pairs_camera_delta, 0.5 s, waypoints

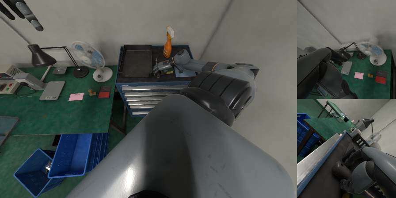R 84 -198 799, -21 36 91, -98 -6 -20, 28, tips 16 30 123, 26 74 124, 6 75 124, -15 72 121. L -340 -231 283, 0 47 88, 73 60 -32, 96, tips 17 13 122, 29 -106 123, 6 -107 125, -18 -107 121. Camera 1592, 0 -47 -88

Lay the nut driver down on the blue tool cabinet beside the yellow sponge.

R: position x=+0 y=+0 z=+0 rotation rx=+0.1 ry=+0.0 rz=+0.0 grip=+3 thumb thumb_x=+0 thumb_y=-1 thumb_z=+0 index index_x=+0 index_y=+1 index_z=+0 middle middle_x=+0 middle_y=+1 middle_z=+0 ring ring_x=+0 ring_y=+3 ring_z=+0 | L: position x=+0 y=+0 z=+0
